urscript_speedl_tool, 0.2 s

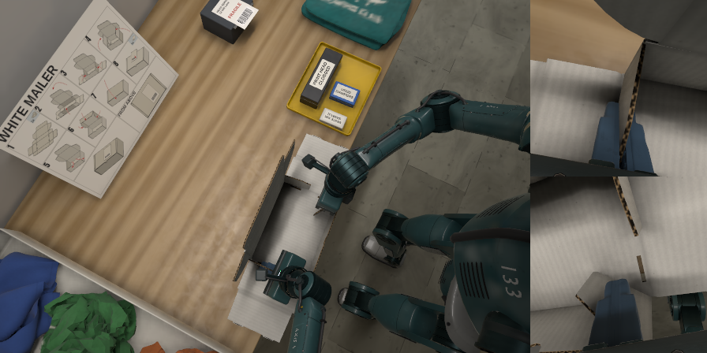R 145 969 186, -12 98 -13, 41 17 90, 0. L -6 1005 21, -47 85 23, 43 -1 90, 2. Base. Camera 1824, -1 97 25, 100 1 0

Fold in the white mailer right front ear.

speedl(in_tool([-0.067, -0.074, 0.011, -0.01, -0.15, 0.03]), a=5) # right
rq_move(254) # right
speedl(in_tool([0.000, 0.000, 0.000, 0.00, 0.00, 0.00]), a=5) # left
rq_move(252) # left
set_base([0.000, 0.000, 0.00])
